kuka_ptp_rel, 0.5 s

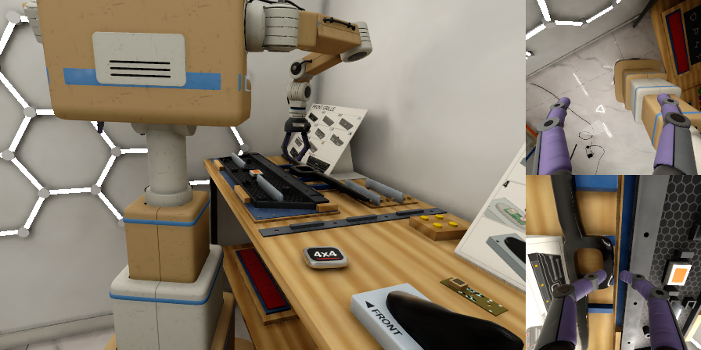R joints 95 53 -116 111 -68 -5 34, 339 -351 86, 1 0 -100, -38 93 0, 19, tips 0 -18 146, 0 17 146. L joints 112 40 -115 142 -70 2 -81, 255 256 171, 0 0 -100, 0 -100 0, 126, tips 0 75 146, 0 -74 147. Torso joints 612. Base. Camera -764 -296 328, 96 5 -27, 6 -100 3

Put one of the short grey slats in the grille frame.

R: PTP_REL {A1 2.14, A2 23.00, A3 -1.55, A4 1.47, A5 -1.72, A6 -1.12, A7 -21.42}
L: PTP_REL {A1 0.03, A2 0.01, A3 0.01, A4 -0.14, A5 0.00, A6 0.11, A7 -0.13}
